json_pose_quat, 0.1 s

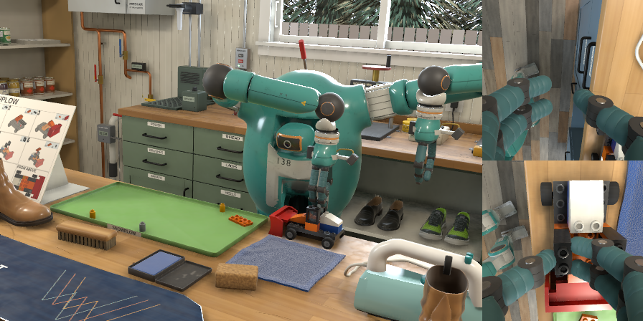R 433 75 97, 5 -1 -100, 95 -30 5, 10, tips 0 -13 145, 12 14 146, -12 13 147. L 401 314 172, 0 0 -100, 94 -35 0, 18, tips 0 18 146, 12 -18 147, -12 -16 147. Base. Camera 1728 71 541, -95 -15 -26, -17 99 4
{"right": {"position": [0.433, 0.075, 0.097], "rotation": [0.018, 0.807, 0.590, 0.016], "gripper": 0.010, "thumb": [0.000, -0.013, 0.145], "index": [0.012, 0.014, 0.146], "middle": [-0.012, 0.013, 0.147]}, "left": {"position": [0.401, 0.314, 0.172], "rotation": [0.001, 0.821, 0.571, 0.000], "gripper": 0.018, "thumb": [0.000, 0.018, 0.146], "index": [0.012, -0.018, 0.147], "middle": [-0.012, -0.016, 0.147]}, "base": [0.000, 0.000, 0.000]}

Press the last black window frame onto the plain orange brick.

{"right": {"position": [0.433, 0.076, 0.096], "gripper": 0.000, "thumb": [0.000, 0.006, 0.136], "index": [0.012, -0.004, 0.139], "middle": [-0.012, -0.004, 0.139]}, "left": {"position": [0.402, 0.314, 0.172], "gripper": 0.019, "middle": [-0.012, -0.017, 0.146]}}
